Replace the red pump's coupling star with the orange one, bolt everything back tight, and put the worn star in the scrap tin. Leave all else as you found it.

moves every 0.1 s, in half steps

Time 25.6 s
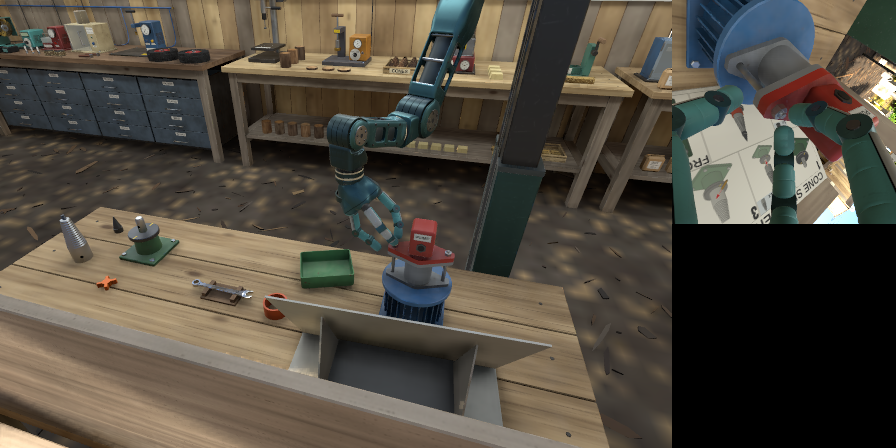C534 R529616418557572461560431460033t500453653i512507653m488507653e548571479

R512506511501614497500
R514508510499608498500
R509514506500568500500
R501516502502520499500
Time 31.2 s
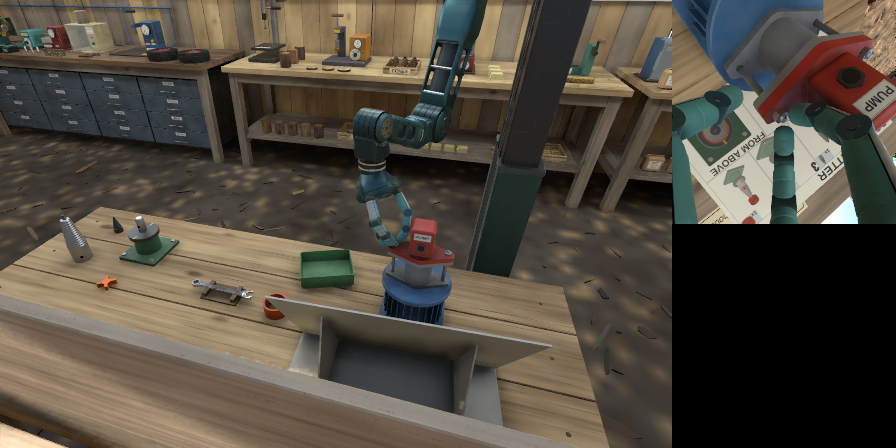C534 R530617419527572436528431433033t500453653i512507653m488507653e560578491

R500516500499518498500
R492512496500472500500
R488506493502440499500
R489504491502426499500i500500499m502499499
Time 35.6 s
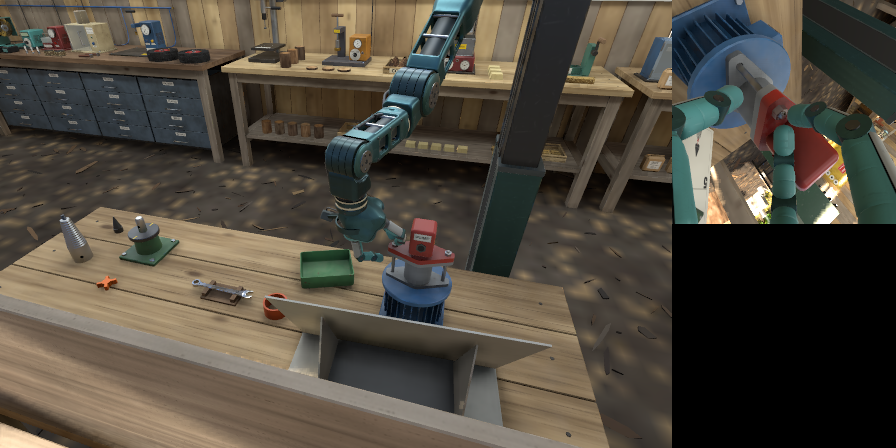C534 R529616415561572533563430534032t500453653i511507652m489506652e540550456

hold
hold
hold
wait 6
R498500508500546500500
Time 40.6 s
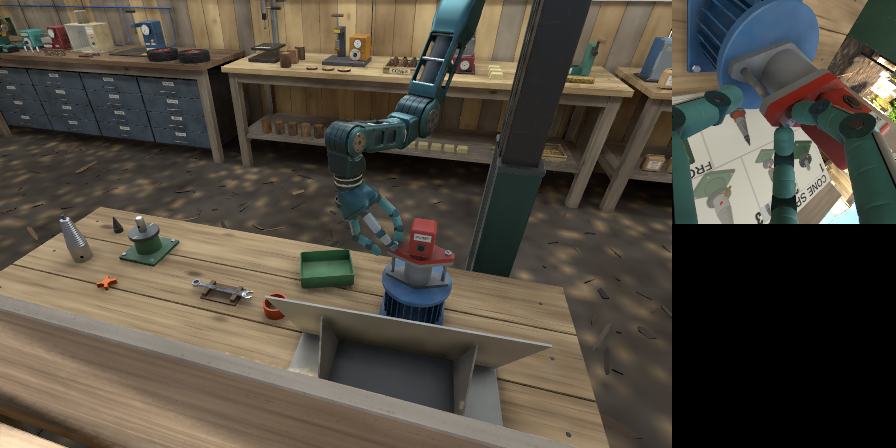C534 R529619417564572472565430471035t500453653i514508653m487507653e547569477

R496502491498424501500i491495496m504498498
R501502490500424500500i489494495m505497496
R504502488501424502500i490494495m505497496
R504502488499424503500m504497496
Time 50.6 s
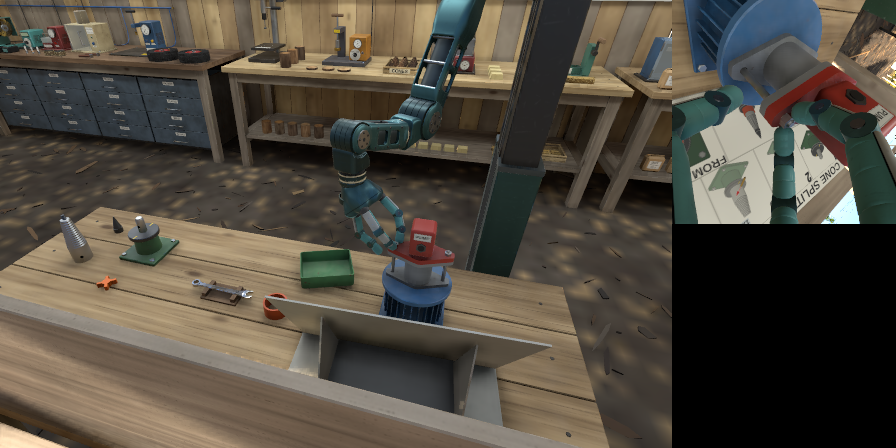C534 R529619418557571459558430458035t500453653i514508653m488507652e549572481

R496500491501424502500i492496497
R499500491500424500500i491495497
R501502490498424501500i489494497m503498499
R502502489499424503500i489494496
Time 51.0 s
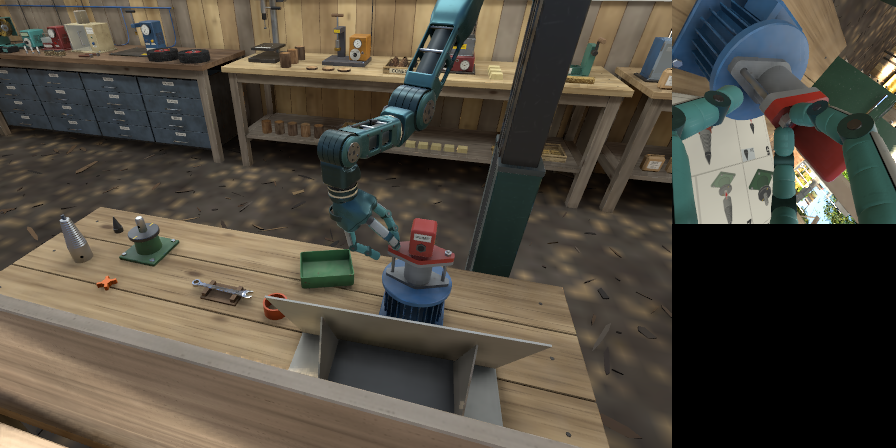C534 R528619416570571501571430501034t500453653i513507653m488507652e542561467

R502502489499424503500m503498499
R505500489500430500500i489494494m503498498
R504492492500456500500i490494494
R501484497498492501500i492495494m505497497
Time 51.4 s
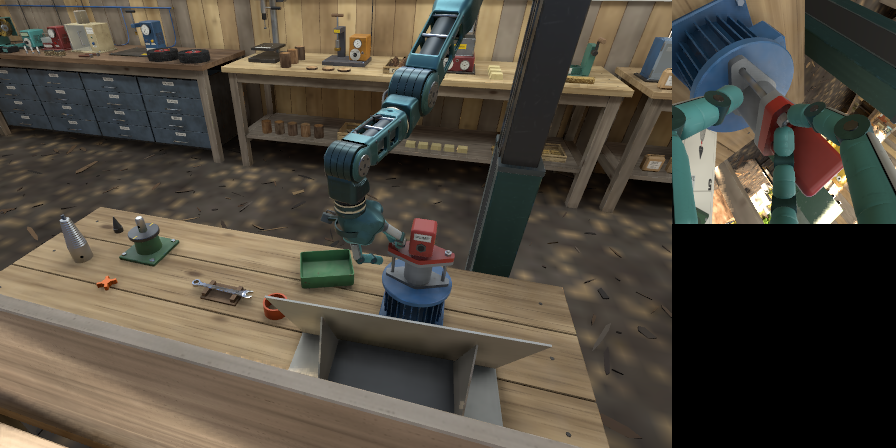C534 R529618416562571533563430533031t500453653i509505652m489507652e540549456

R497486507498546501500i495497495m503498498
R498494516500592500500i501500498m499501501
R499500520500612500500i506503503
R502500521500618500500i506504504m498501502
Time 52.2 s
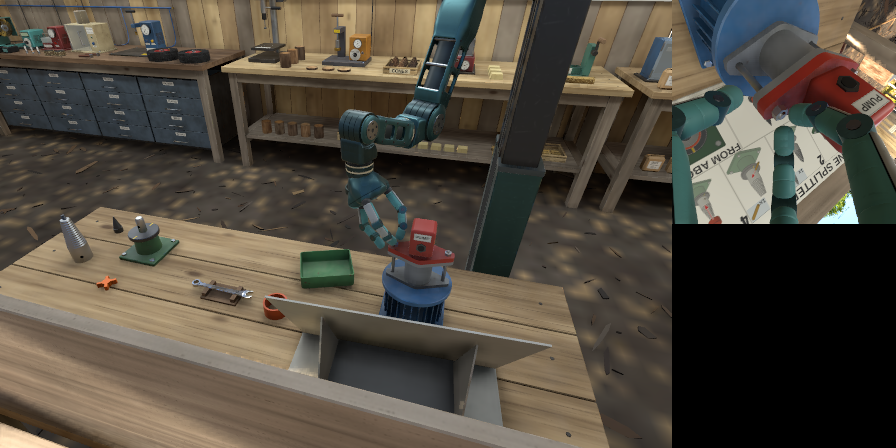C534 R529616418548572450550431448033t500453653i512507652m488507653e556577488

R509512506500566500500
R501516502501520497500
R492512496501472497500
R488506493502440499500
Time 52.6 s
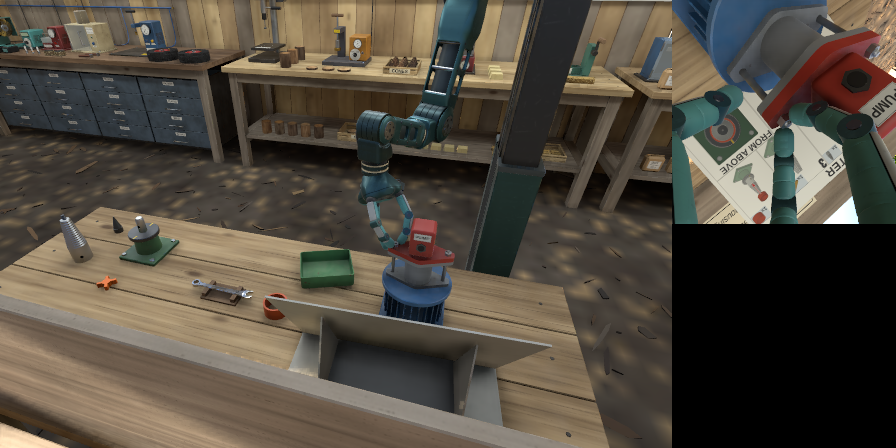C534 R530619419530572437531430435035t500453653i513507653m486508653e560579492

R490504492500426500500m503498499
R490502492500424500500i498499499m505497498
R493500493500422500500i496497498m505497498
R494500492501422502500i493496497m505497498
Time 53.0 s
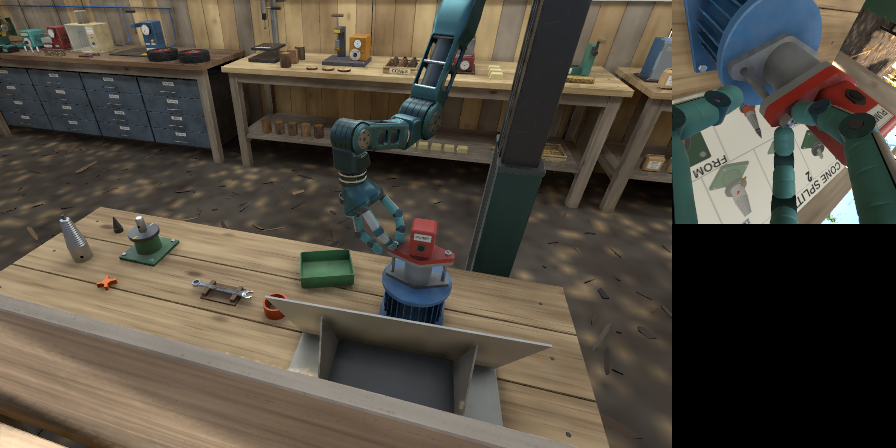C534 R529619418556572459557430457035t500453653i514508653m488507653e549572481

R496500491501424502500i492495496m505497497
R498500489500424500500i491495496
R501502490498424501500i490494495m504498497
R501502490498424501500i490494495
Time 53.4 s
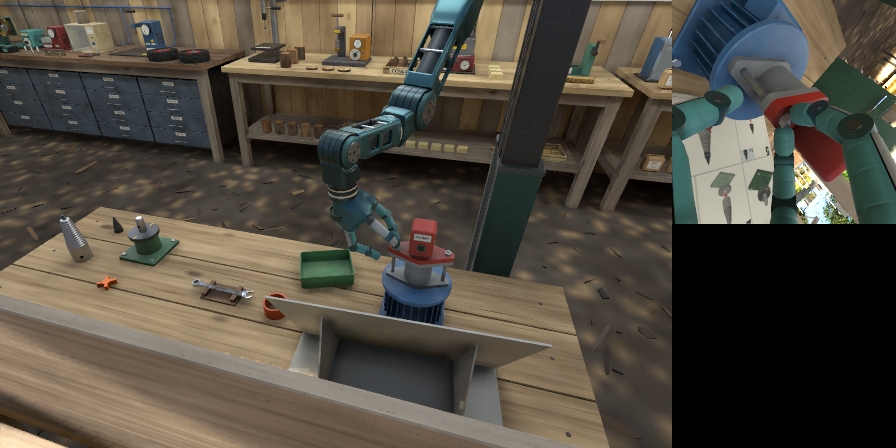C534 R529619416570571501571430501034t500453653i513507653m488507652e542561467

R502502489499424503500m504498498
R502498489501430502500i490494495
R502490492500456500500m505497499
R501482497
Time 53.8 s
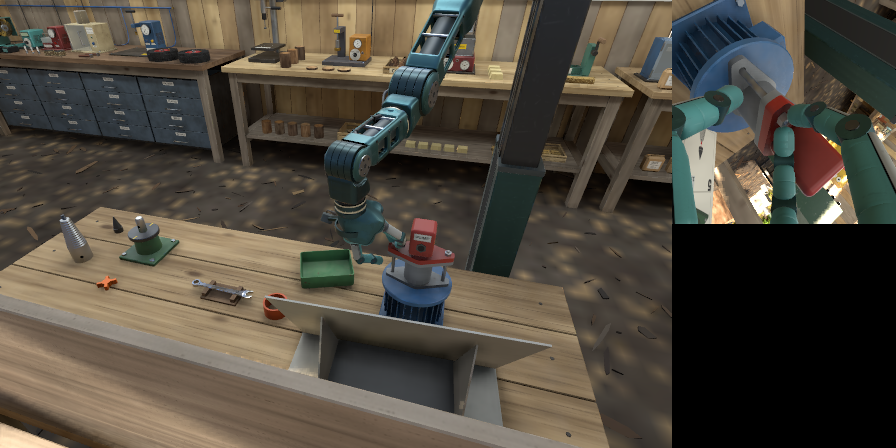C534 R529618415562571533563430533030t500453653i509505651m489506651e540549456

R500488500i495497497m503499501
R501496502i501500499m498501501
Ri506503503m497501501
R501500502500500500500i506504503
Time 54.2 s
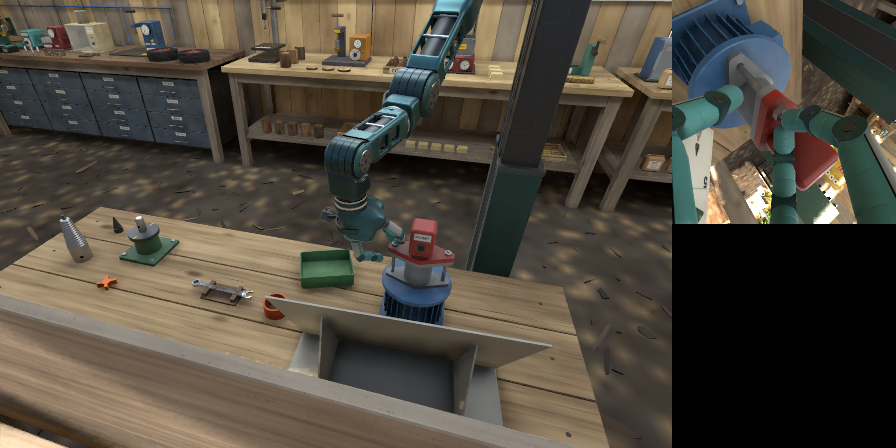C534 R529616415561572533563430534027t500453653i506503649m490506652e540550456

Ri505503503m498501500
hold
R500500500500508500500
R497500507500548500500
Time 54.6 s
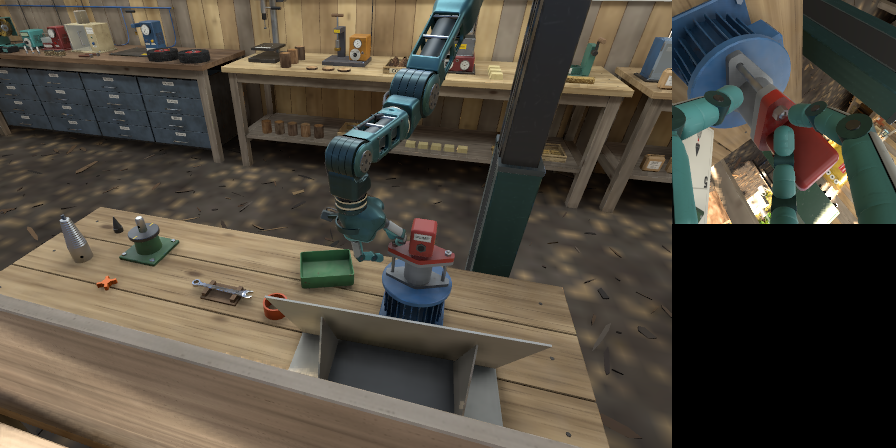C534 R529616415562572532564430533033t500453653i512507652m488507652e541551457

R497500514500590500500
R499500520500610500500
R502498521500616500500
R505500518500616500500
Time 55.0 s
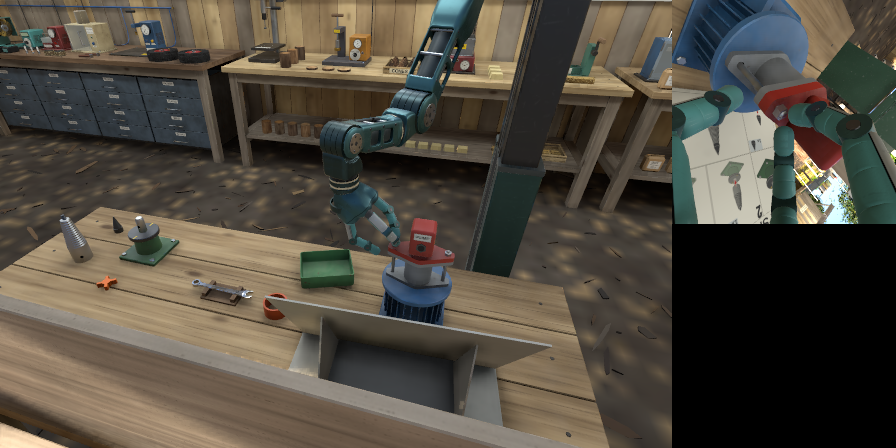C534 R528616417567572481570431481033t500453653i512507652m488507652e545567474

R510502515501616497500
R514504510501614497500
R516508509502606499500
R509512506500566500500
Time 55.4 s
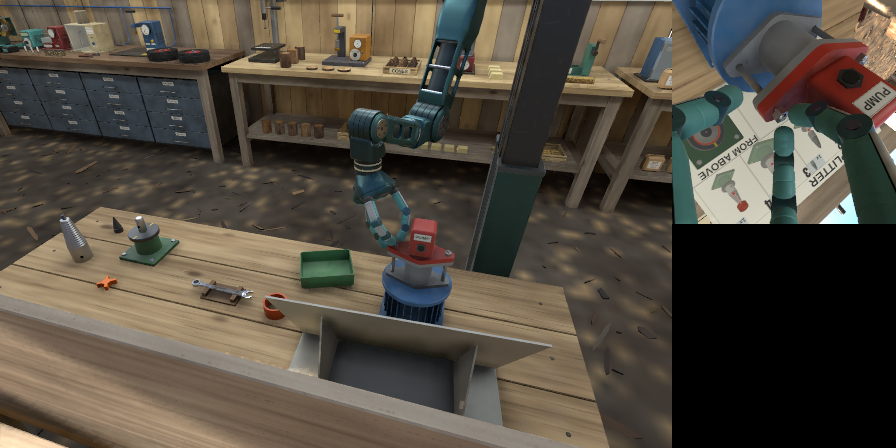C534 R530617418536572441538431439033t500453653i512507652m488507652e560578491

R499514503499520498500
R492510496499472498500
R488508493502438499500
R489504491502424499500m502499500
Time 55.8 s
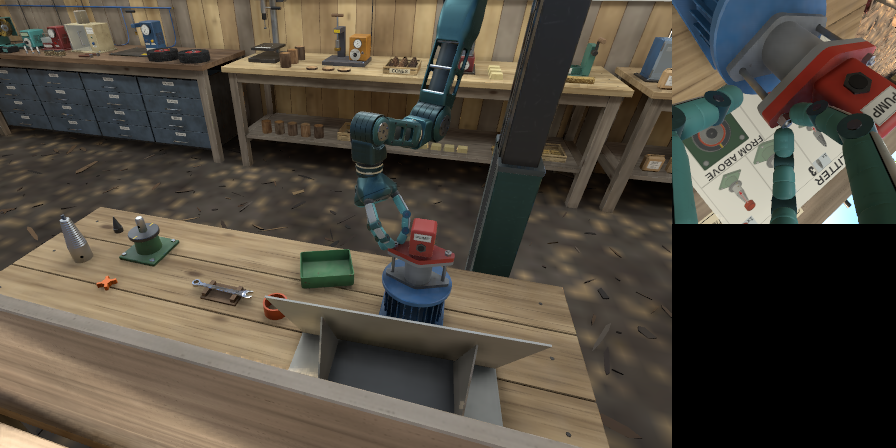C534 R530618419534572439535430438035t500453653i513507653m486508653e558577490

R491502489500424500500m504498499
R493500490500424500500i497498498m505497499
R494500492501424502500i494497497m504497498
R496500491499424503500i492496496
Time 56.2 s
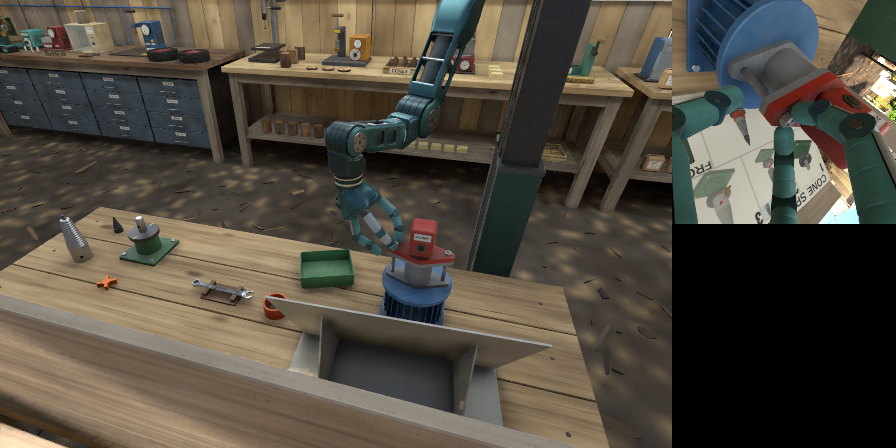C534 R529619417562571467563430466035t500453653i514508653m488507653e547569477

R498500489498424501500i491495496
R501502490500424500500i489494495m503498498
R501502490501424502500i489493494m502499498
R502502489499424503500i488493494
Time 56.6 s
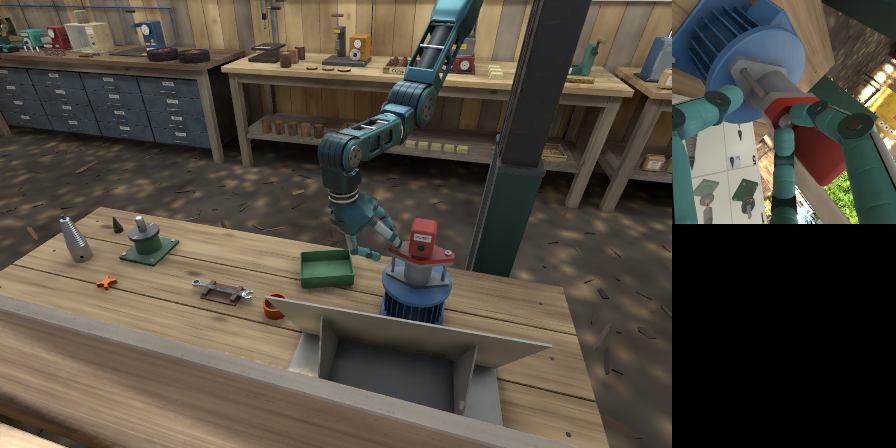C534 R529619416569571511571430511034t500453653i512507653m487507653e541557464

R502500489498430501500
R502490492500456500500m504498498
R501482497500492500500m505497498
R498486504498546501500i493496496
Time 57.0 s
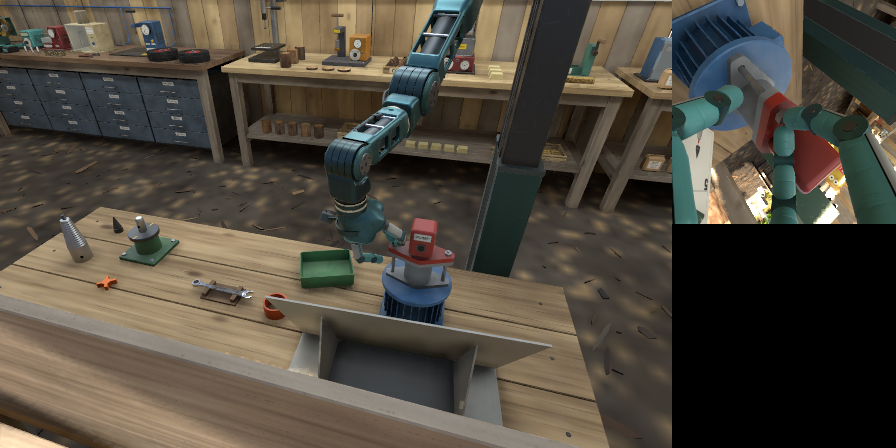C534 R528617415562572533564430533028t500453653i507504650m490506651e540550456

R497496514498592501500i500500499m499500501
R500500522500614500500i506504503m498501501
R503500522501618497500i507504504m498501501
R506500520501616497500i506503503
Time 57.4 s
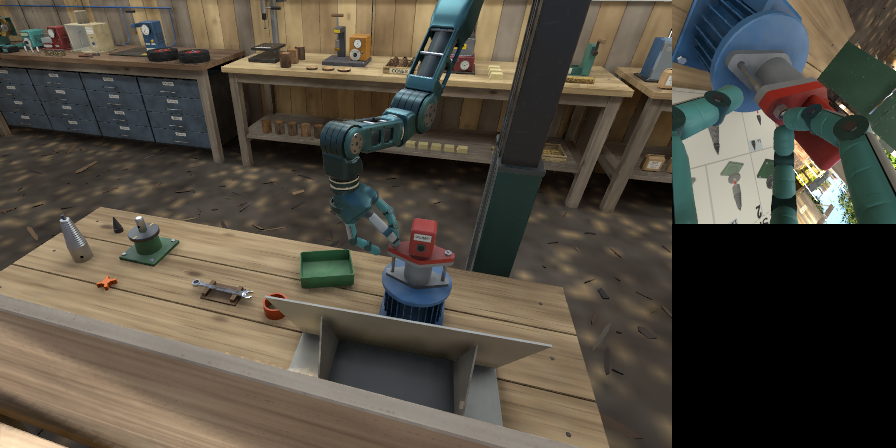C534 R528616417567572481570431481030t500453653i509505651m489506652e545567474

R511500517502616499500
R513504513502616499500
R514508510499608498500
R509512506499566498500
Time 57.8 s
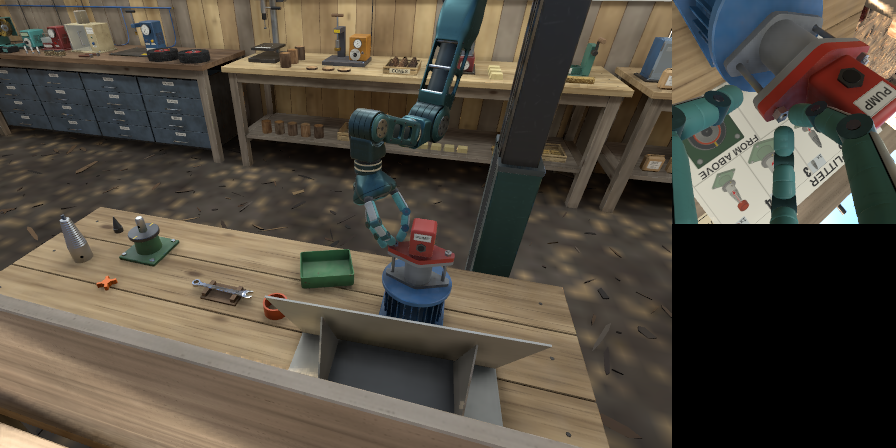C534 R530617418536572441538431439033t500453653i512507652m488507652e560579492

R502514503501518497500
R493510497501472497500
R488508493502440499500
R489504491500426500500m502499500
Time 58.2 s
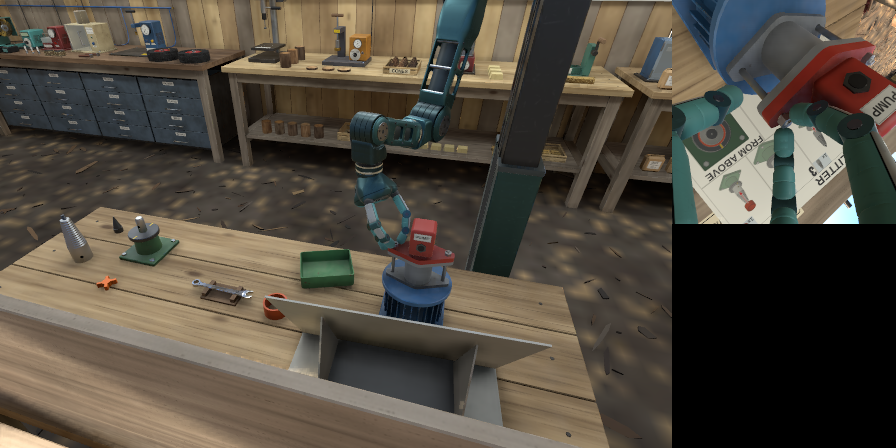C534 R530618419534572439535430437035t500453653i513507652m487508653e558577489

R490502492500422500500m503498500
R492500491501424502500i497498500m504498500
R494500492501424502500i495497499m504498499
R496500491500424500500i493496498m504498498
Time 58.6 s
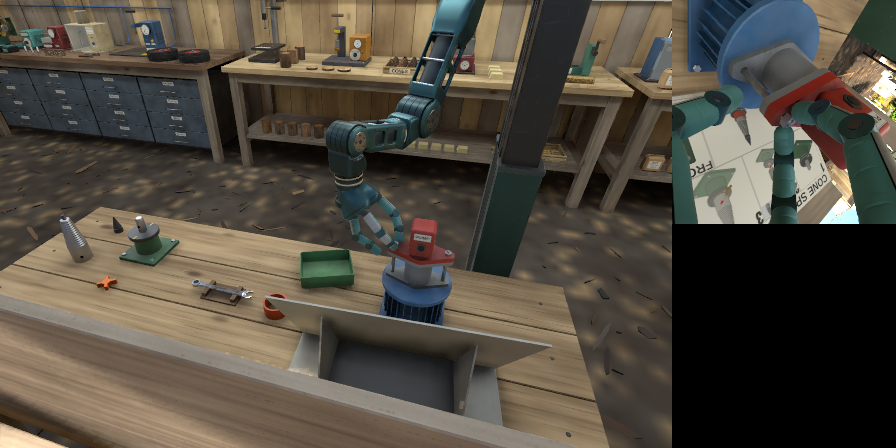C534 R529619417564572472565430470035t500453653i514508654m488507653e547569478

R498500489500424500500i491495496m504498497
R501502490498424501500
R502502489499424503500
R502500489499424503500i498499498m500500499
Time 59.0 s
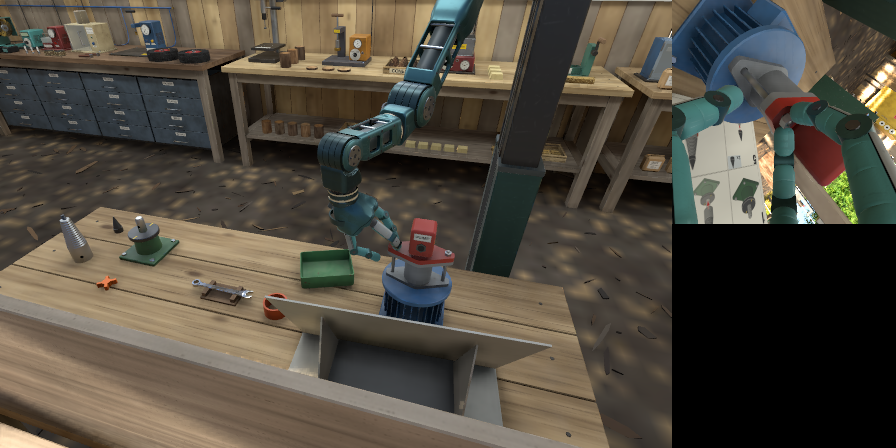C534 R528619416569572511571430511034t500453653i513508654m488507652e541558464

R503498491500430500500i497498496
R503490493500456500500
R501482497i496498495m501499500
R498486501498498501500i496498497
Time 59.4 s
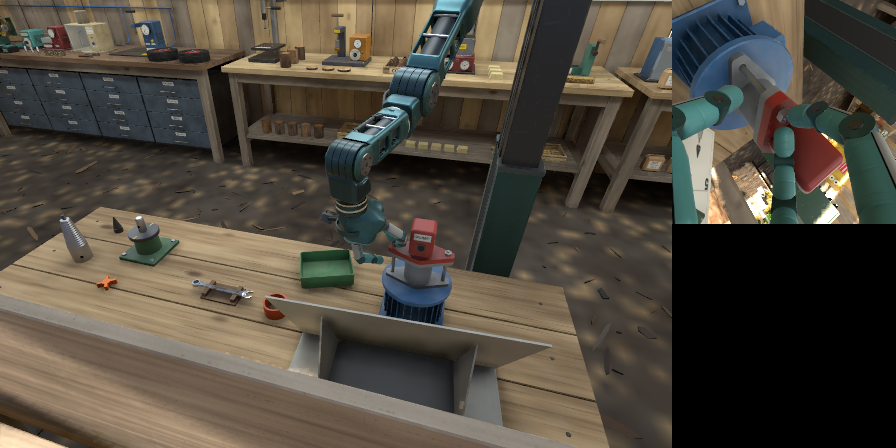C534 R529617415561572533563430534033t500453653i511506651m488507652e540550456

Ri500500502
Ri502501503
Ri503502503
R500500500500508500500
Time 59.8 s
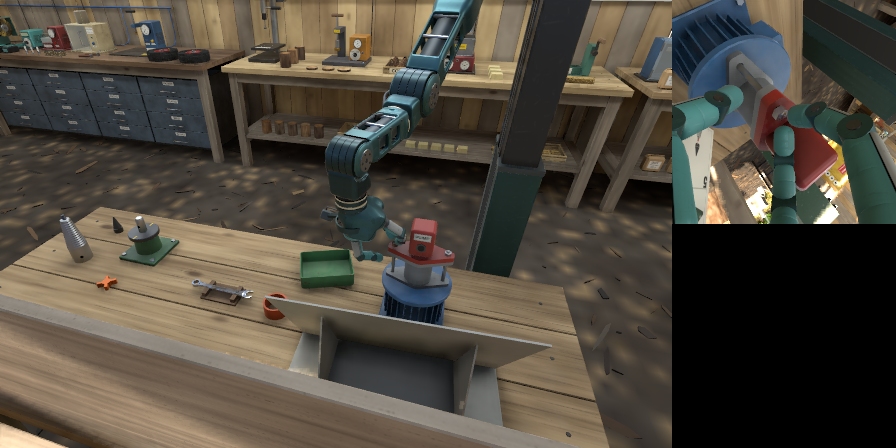C534 R529616415561572533563431534032t500453653i511506652m488507652e541550456

R499500506500548500500
R497500514500590500500
R499502520500612500500
R502500521499616498500
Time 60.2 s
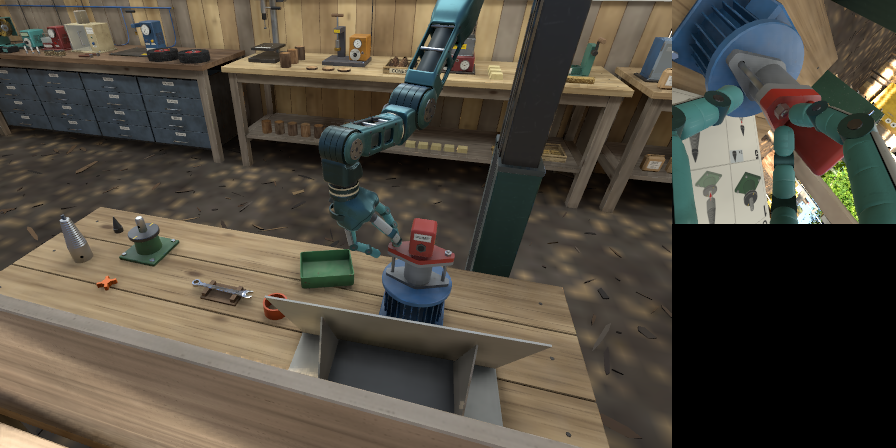C534 R528616416569572496572431496033t500453653i512507652m488507652e543563469

R507500517501616497500
R512500514501614497500
R514504510502614499500
R513508508502606499500
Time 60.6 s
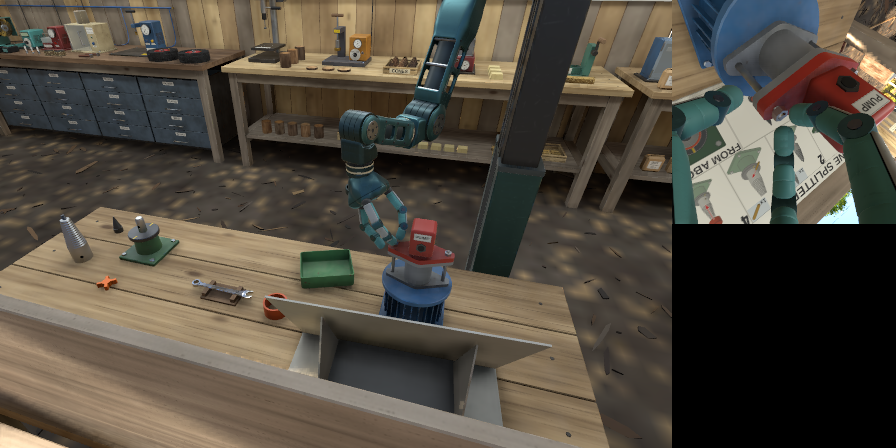C534 R529616418547572449549430448033t500453653i512507652m488507652e556577488

R506512506500566500500
R501514502499518498500
R492510496499472498500
R488506493502440499500
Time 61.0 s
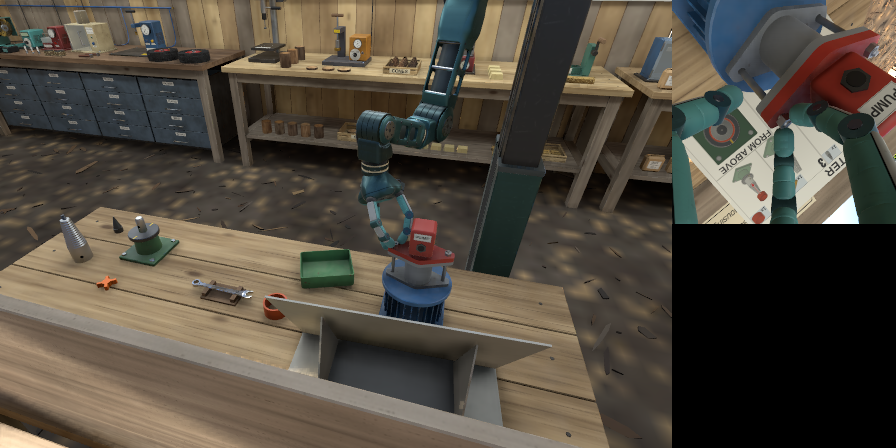C534 R530618419530572437531430435035t500453653i513507652m487508653e560579492

R489502491502426499500
R492500491500422500500i497498500m503498499
R492500491498424501500i495497500m503498499
R494500492501424502500i493496499m503498499
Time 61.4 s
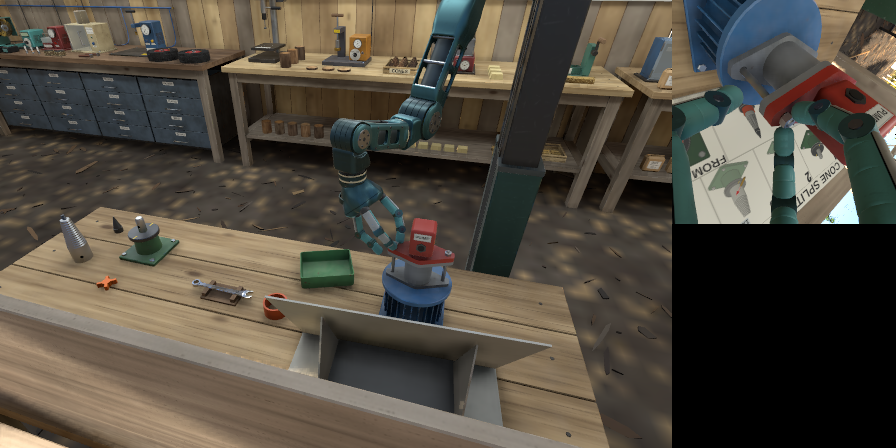C534 R529619417559571463560430462035t500453653i515508654m488507653e549572481

R496500491501424502500i491495496m503498499
R498502489500424500500i489494494
R498502489498424501500i491495494
R499502488498424501500i492495494m503498498
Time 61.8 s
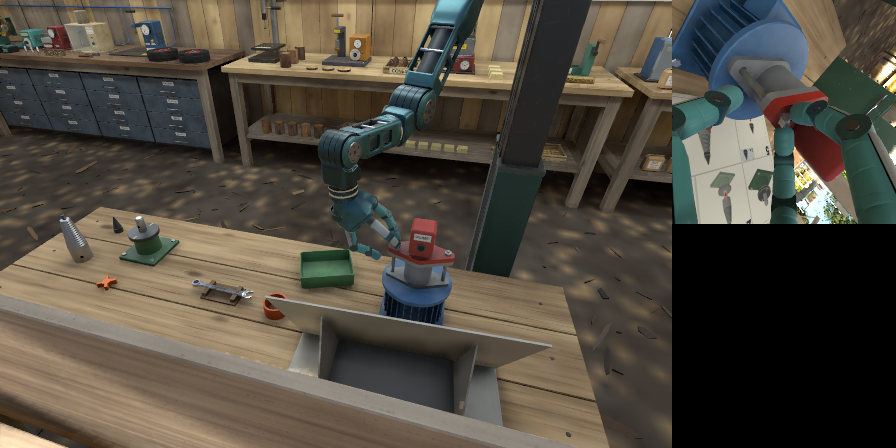C534 R529619416570571496571430495034t500453653i513508654m488507653e542561467

R501502487499424503500
R501498487499430503500
R502490492500456500500
R499482496500492500500
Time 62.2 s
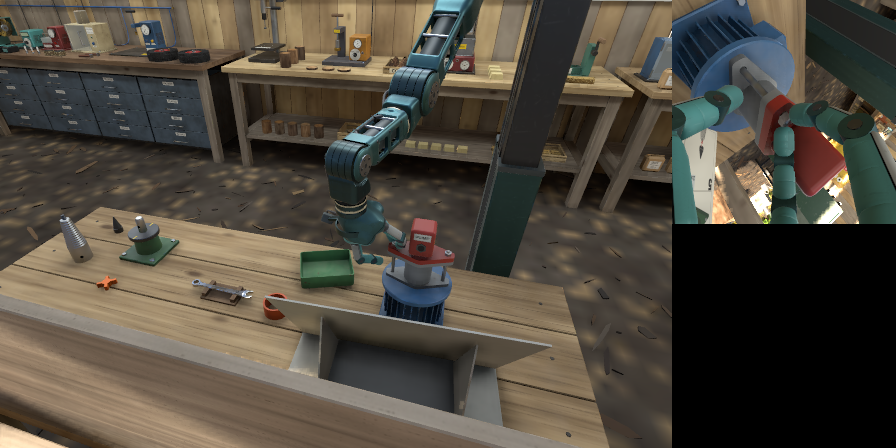C534 R529618415562572533563430533032t500453653i511506651m489506652e540549456

R497488507498546501500i501501502m499501501
R497496517500592500500i506503504
R498500523500612500500i506503504
R503498522500616500500i502501501
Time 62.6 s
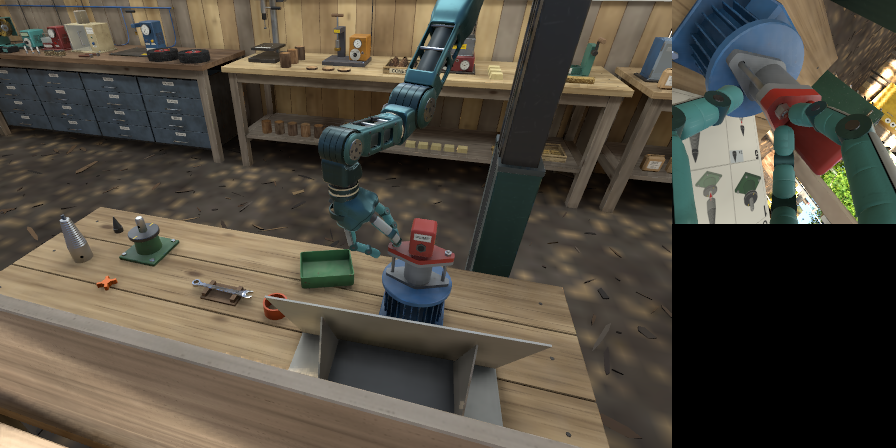C534 R528616416569572496572431496034t500453653i513507653m488507653e543563469

R508500519501616497500
R512502514501616497500i499500499
R514504510501616497500
R514508510501608497500
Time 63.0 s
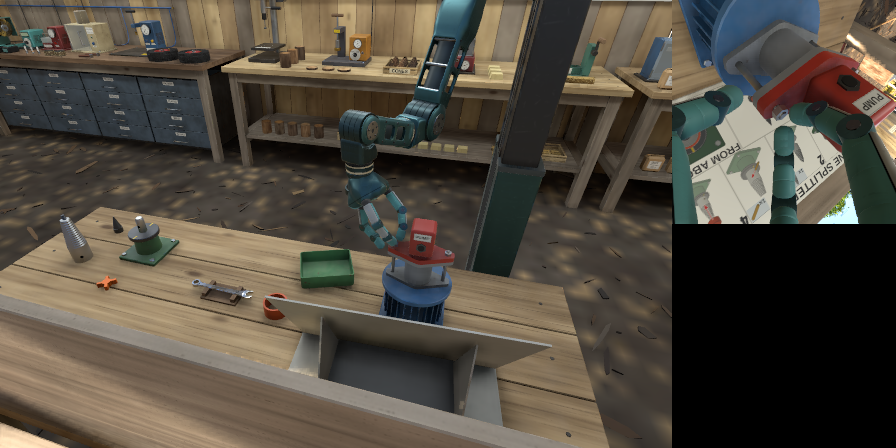C534 R529616418542572445544431443033t500453653i512507653m488507653e556576488

R508512509500566500500
R501514504500520500500
R492510496499472498500
R490508492501440497500m501499499
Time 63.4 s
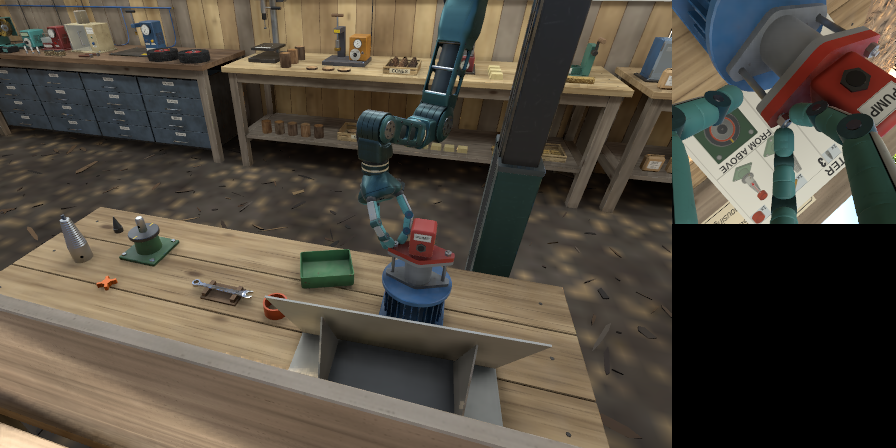C534 R530618419530572437531430436035t500453653i513507653m486508653e560579492

R489504491502426499500m503498498
R489500491501424502500i498499499m504498498
R492500491501424502500i496497498m504497498
R494500492500422500500i493496497
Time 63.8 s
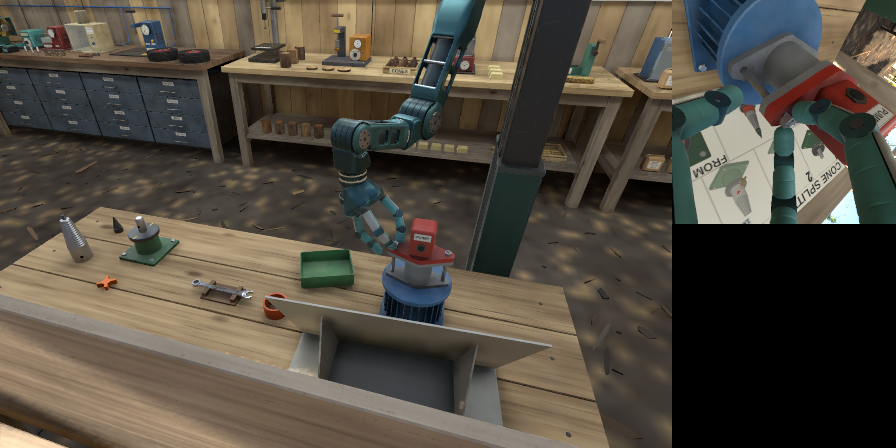C534 R529619417559572463560430461035t500453653i515509654m488507652e549572481

R496500491500424500500i491495496
R498500489498424501500i489494494m503499499
R498500489499424503500
R499500488499424503500
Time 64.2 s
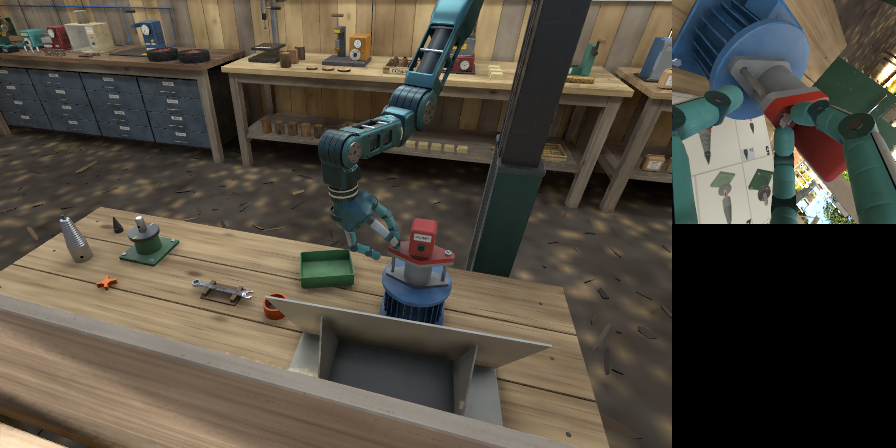C534 R529619416570572501572430501034t500453653i513508653m488507652e542561467

R501500487500424500500i498499499m500500501
R502498489500430500500i498499499
R502490492498458501500i497498499m501500500
R501484497498486501500i495497499m502499499
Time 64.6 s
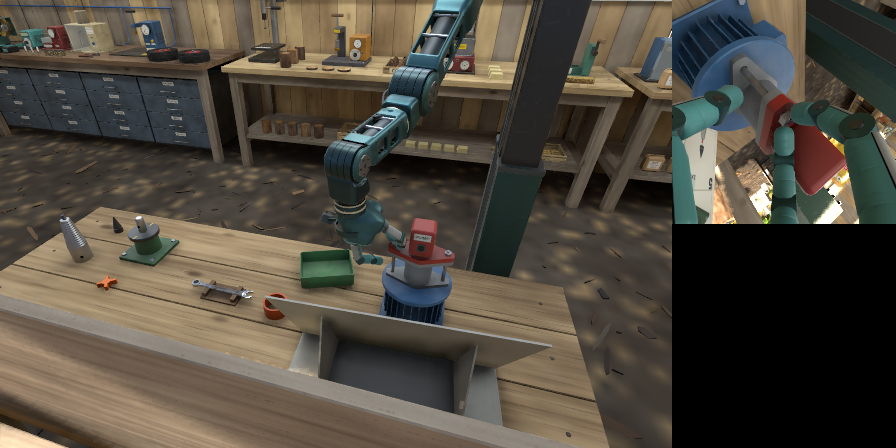C534 R529618415562572532563430533035t500453653i513508653m487507653e540549456

R501486502500498500500i494497499m501499499
Ri499499500
Ri502501500
Rm499500500
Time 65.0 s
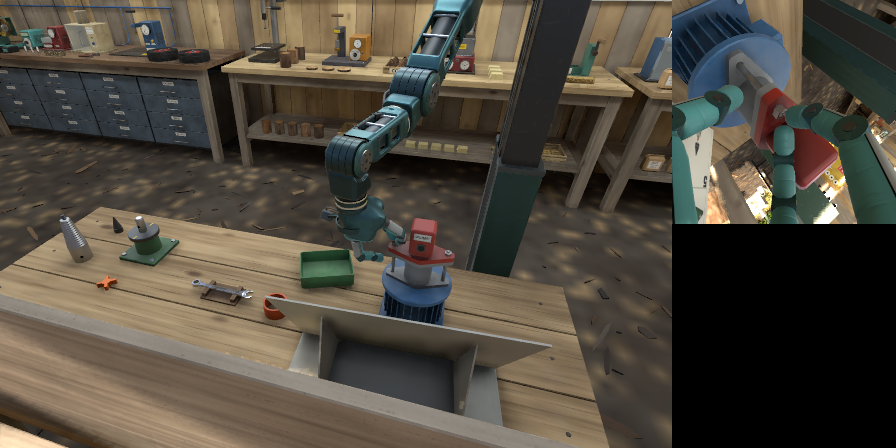C534 R529616415561572533563430534031t500453653i510505652m489507652e540550456

R500502500500508500500
R497502507500548500500i502501501
R497500517500590500500
R498500523500610500500
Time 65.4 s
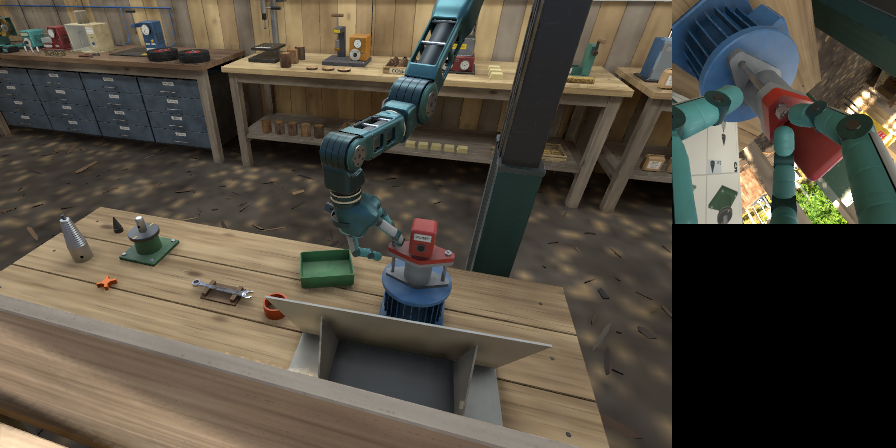C534 R529616415567572518570430518033t500453653i512507652m488507653e541558464

R502500521500616500500
R507500517500616500500
R512500514501614497500
R514504510501614497500
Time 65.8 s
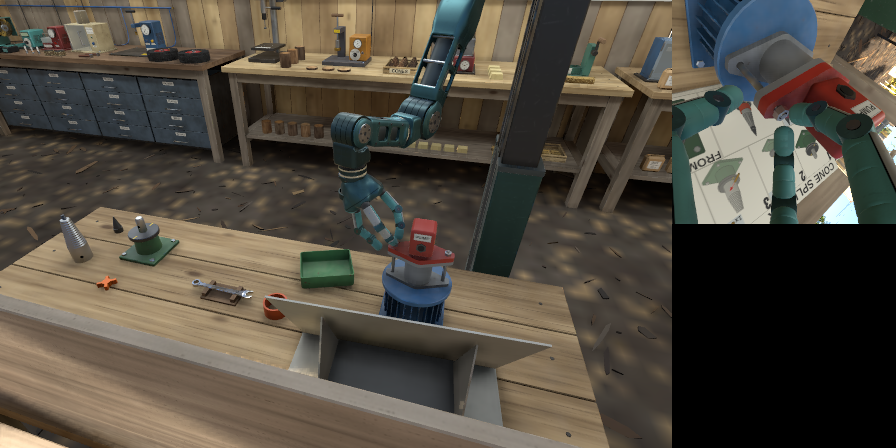C534 R529616418557572461560431460033t500453653i512507653m488507653e552574484

R513508508502606499500
R507512507500566500500
R499514503499520498500
R492510496499472498500
